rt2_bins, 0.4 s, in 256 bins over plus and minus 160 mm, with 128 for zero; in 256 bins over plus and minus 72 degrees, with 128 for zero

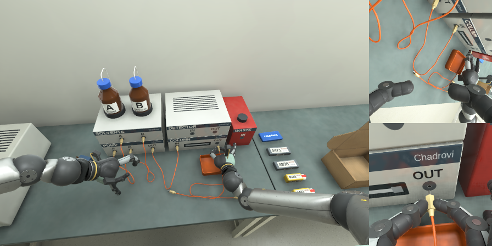R 601 -227 49, 91 -4 -42, -4 -100 -1, 4, tips 0 -11 144, 23 80 145, 0 10 146, -23 79 145. L 460 160 182, 34 -59 -73, 36 -64 68, 40, tips 0 30 129, 23 -102 129, 0 -28 131, -23 -102 129. Base. Camera 132 -7 798, 66 -6 -75, -10 -100 0

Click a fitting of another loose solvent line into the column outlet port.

0 138 128 128 128 128 127 255 128 128 128 128 128 128 128 128 128 128 128 128 128 128 128 128 128 128 173 128 128 128 128 128 128 128 128 128 128 128 128 128 128 128
